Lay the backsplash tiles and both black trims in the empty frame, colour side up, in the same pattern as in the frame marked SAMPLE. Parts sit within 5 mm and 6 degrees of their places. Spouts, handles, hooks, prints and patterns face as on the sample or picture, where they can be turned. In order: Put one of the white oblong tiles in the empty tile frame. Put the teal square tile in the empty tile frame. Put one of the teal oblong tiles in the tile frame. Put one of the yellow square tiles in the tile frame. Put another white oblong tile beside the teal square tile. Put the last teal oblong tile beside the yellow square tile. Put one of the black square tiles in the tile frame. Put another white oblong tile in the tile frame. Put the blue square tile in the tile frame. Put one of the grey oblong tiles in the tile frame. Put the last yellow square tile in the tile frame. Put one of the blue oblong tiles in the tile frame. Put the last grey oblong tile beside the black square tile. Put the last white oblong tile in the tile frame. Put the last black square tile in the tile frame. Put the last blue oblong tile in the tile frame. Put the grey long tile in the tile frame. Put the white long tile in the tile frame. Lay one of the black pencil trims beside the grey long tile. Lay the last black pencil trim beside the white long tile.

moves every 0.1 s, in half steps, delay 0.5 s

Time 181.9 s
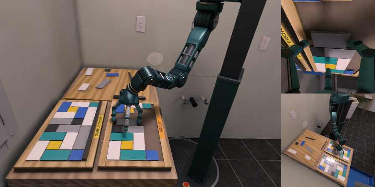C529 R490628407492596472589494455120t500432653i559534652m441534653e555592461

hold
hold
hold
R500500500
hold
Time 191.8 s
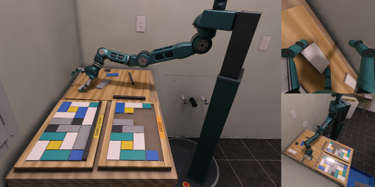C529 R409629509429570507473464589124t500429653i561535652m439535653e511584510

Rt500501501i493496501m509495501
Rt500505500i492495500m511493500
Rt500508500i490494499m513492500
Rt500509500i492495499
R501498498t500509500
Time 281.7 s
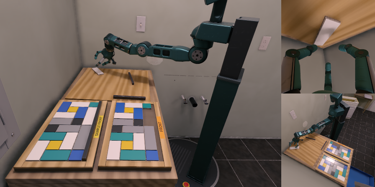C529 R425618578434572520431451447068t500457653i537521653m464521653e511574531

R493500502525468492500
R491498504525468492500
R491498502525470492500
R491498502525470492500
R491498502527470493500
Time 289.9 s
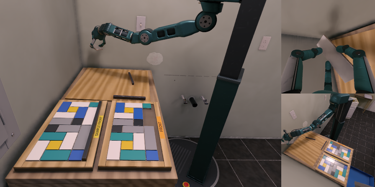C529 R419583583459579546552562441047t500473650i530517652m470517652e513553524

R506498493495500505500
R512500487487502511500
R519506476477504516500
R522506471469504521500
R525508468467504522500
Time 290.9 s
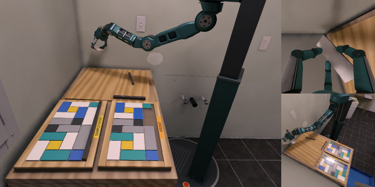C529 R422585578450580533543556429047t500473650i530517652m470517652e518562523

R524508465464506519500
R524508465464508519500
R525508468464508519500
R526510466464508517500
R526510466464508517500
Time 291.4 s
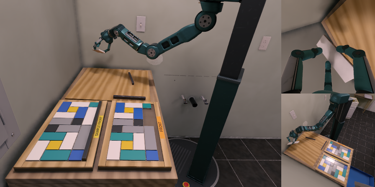C529 R429587569436576512530539413047t500473650i530517652m471517652e526574523

R525510463462508517500
R526510466462508517500
R526510466463508515500
R526510466463508513500
R525510463463510513500
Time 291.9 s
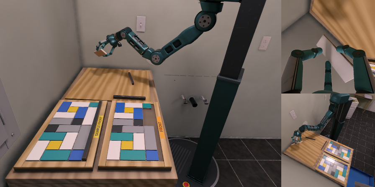C529 R435589559425566494519513403047t500473650i530517652m471517652e534583522

R525510463463510515500
R525512461461510512500
R525510463462510510500
R525510461462510510500
R525510461462510510500
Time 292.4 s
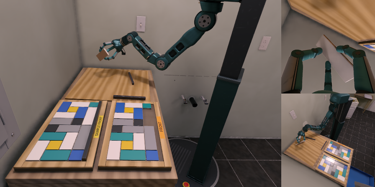C529 R441592550416551481512482402047t500473650i530517652m471517652e543591519

R527512462462510510500
R527510462461510508500
R525510461461512506500
R525510461461512506500
R525510461461512506500
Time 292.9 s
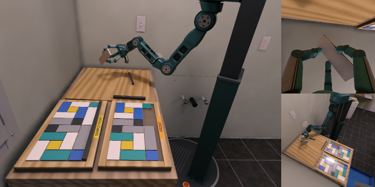C529 R447594540410534475506451413047t500473650i530517652m471517652e552597515

R526510459462510504500
R526510459462510504500
R526510459460512502500
R528510460460512502500
R526508459461512500500
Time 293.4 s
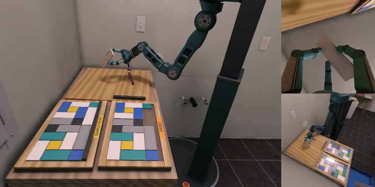C529 R454597530405520475501425434047t500473650i530517652m471517652e561602510

R525510461461512498500
R526508459461512498500
R528510460461512498500
R526508459462512496500
R526508459462512494500
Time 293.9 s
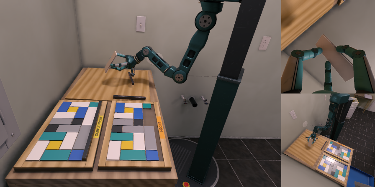C529 R461599520402510481497407464047t500473650i530517652m471517652e571605504

R526510459462510494500
R526508457460510493500
R526506457461512491500
R528508460463512490500
R526508459464510488500
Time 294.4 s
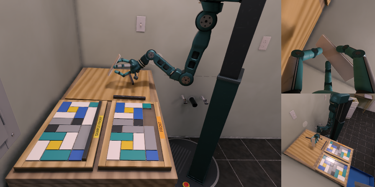C529 R468601510401509489491400499047t500473650i530517652m471517652e580607500

R526508459464510488500
R526506457462510486500
R528508458463510484500
R526506457465510484500
R526508459465510484500
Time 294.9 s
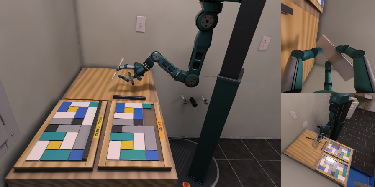C529 R474604501401514495486406530047t500473650i530517652m471517652e587608498

R526506459465510482500
R526506457464508480500
R526506457467508478500
R528508460467508478500
R528506460467506476500
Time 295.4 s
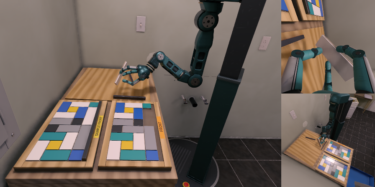C529 R482606489404528499478425562047t500473650i530517652m470517652e591608497

R526506459467506476500
R524506457470506475500
R526506457470506473500
R526506457470504473500
R526506459471504471500
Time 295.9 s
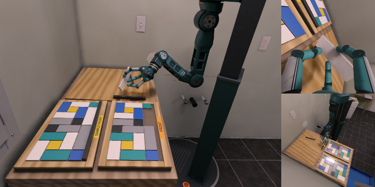C529 R489609479411545495472452583047t500473650i530517652m470517652e592608497

R526506459472504472500
R526506459473502470500
R526508457474502468500
R526508457475500468500
R526506459475500468500
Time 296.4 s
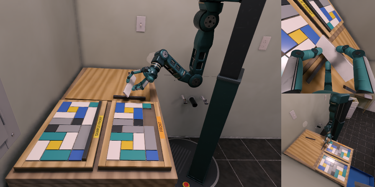C529 R496611468423562485469483593047t500473650i530517652m470517652e591608497

R526506459476500466500
R526508459478500465500
R526508457478498465500
R526508457480496466500
R526510457481496464500
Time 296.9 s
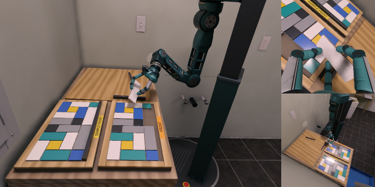C529 R503614457442576471470513595047t500473650i530517652m470517652e587608497

R526510457483494464500
R524512457483494462500
R524516457483494462500
R524518457485492463500
R526518457487492463500
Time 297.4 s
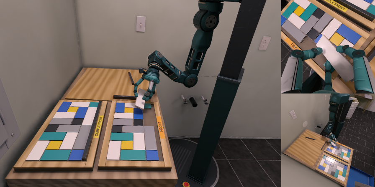C529 R511616445468584456478539589047t500473650i530517652m470517652e582607496

R526518459489490464500
R520516466491492471500
R515512475494494478500
R508506486
R503502497499498496500
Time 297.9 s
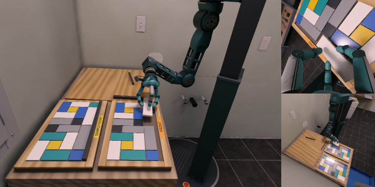C529 R519620434500583444489556582047t500473650i530517652m470517652e577607495

hold
hold
R498506499498500501500
R496514499
R496518499
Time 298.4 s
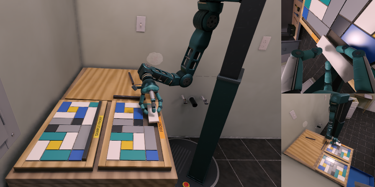C529 R523623427519578440497562579047t500473650i530517652m470517652e573606493

R498516499
R500512500
R500512500
R500510500
R500506500t500499500i489494496
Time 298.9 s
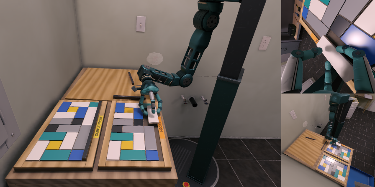C529 R523625427520577439496563578047t500473650i530517652m470517652e573606493

Rt500497501i493496497m507496498
R500504500t500491502i499500499m501500500
Rt500489502i504502500m496502500
Rt500491502i505503501m496502501
Ri506504501m496502500
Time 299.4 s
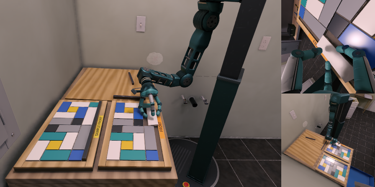C529 R523628427519577439496563578047t500473650i530517652m470517652e573606493

Ri507504501m498501500
R500500500i507504501
Ri507504501
hold
Ri506504501
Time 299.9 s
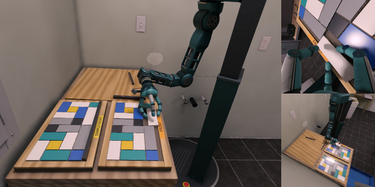C529 R523628427519577439496563578058t500462652i530517652m467519653e574606493

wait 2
R501498498499500512500i507504501
R502496494500500523500
R504496493500500529500
R506496493498500529500i502501500
R505494497498500529500i497498499
R504496499499500527500i495497499
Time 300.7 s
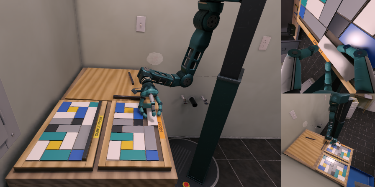C529 R523628427519577439496563578062t500461653i533519653m465520652e574606493

R498498499500500516500
R494500500500500506500
R488500499
R487500501
R487500501
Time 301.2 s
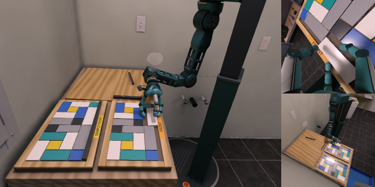C529 R523627425501579438482561577066t500461653i539522653m465520652e581607494

R487502501
R488504499m501500500
R486506498
R485506500
R489504501
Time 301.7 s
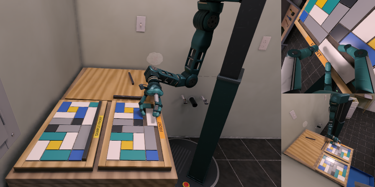C529 R522627425495579438477559577063t500461653i535520652m465520652e581607495

R494502500m500500501
hold
hold
hold
hold
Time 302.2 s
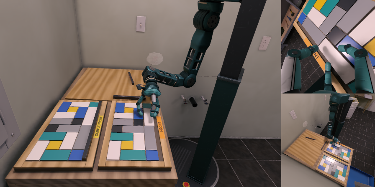C529 R518627425495579438477559577062t500461653i535520652m466520652e579607494

hold
Rm499500501
R498500499
R501494498
R504486499
R506472500
R506464502500502500500t500503500i498499500m504498499
R497472512503508497500t500509500i493496500m509495499
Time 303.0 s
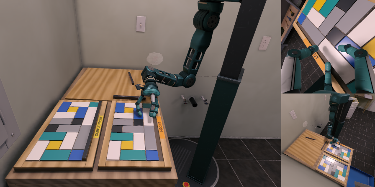C529 R518627425495579438478559577063t500461653i535520652m466520653e578607494

R489488524506516493500t500512500i490494500m511493499
R481496538511526491500t500505500i490494500m505497500
R477500546514532487500t500505500i496497500m505497500
R474500549514534487500t500502500m501499500
R474502549514534487500t500507498i495497498m507496498
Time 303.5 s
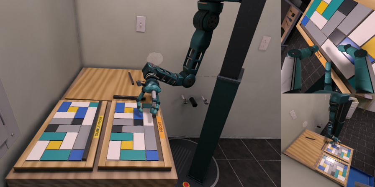C529 R519622426494579439478559578060t500462653i534520652m467519653e578607494

R474502549516534488500t500501500i498499500m501499500
R474502549516534488500
R475500547516534488500
R475500547514534487500
R475500547514534487500
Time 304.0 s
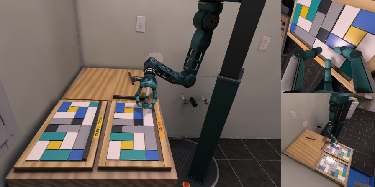C529 R513621436488585449504551586039t500473653i525514653m476514653e579607495

R474502549516534488500
R474502549516534486500
R474502549516534486500
R475502547516532488500
R475502547516532488500
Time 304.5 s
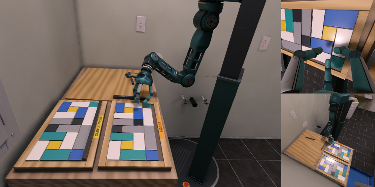C529 R507621448486592463532539586036t500474653i523513652m477513652e577607495

R474504549514534487500
R472506548514534487500
R472510548516534488500
R473512546516532488500
R479514538513526489500
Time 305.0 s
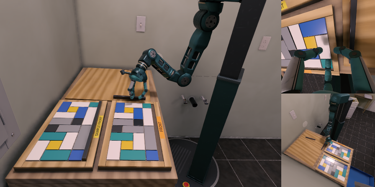C529 R499622462489598482563521575036t500474653i523513652m477513653e572606494

R486514527510518492500
R492508514505510497500
R496502505
hold
hold
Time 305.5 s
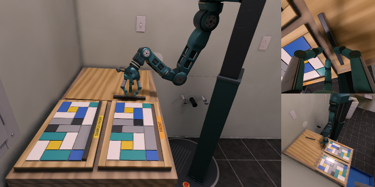C529 R492625474497600497584504555036t500474653i523513652m477513653e564604494

R502512501501500498500
R502526501
R502532501
R500528500
R500520500
R500512500
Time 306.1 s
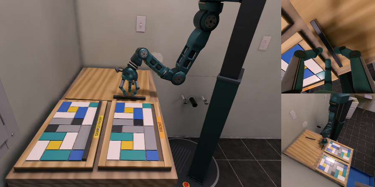C529 R491626477499600500587501549036t500474653i523513652m477513653e562603494

R500506500
hold
hold
Rt500503500i498499500m503499500
Rt500509500i493496500m507496500
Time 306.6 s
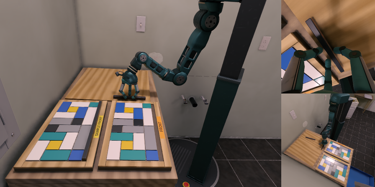C529 R491632477500600500587500549036t500474653i523513652m477513653e565604494

Rt500512500i490494500m511494500
Rt500502499i497498499m503498499
Rt500504498i493496497m507496497
Rt500505497i491495495m507496496
hold
Rt500505498m506496497
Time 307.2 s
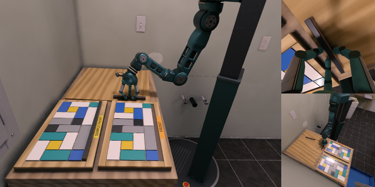C529 R491633477500600500587500549031t500477653i521512653m479512653e565604494

hold
hold
hold
hold
R500492500
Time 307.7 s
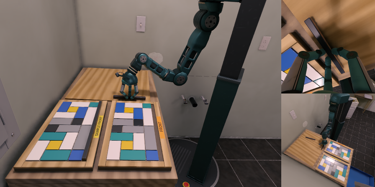C529 R491633477500600500587500549019t500483651i517510652m486508651e565604494

R500486500
R500474500
R501466496502498501500
R508458479502490501500
R515458459500478500500
R526466437500468500500
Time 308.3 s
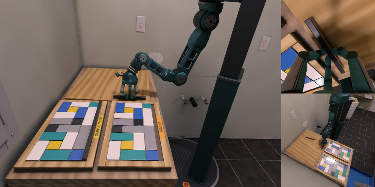C529 R491632477500600500587500549018t500484651i517510652m487508651e565604494

R531476425501462498500
R532484420501460498500
R532490420498460499500
R532496420498460499500
R532498422498460499500
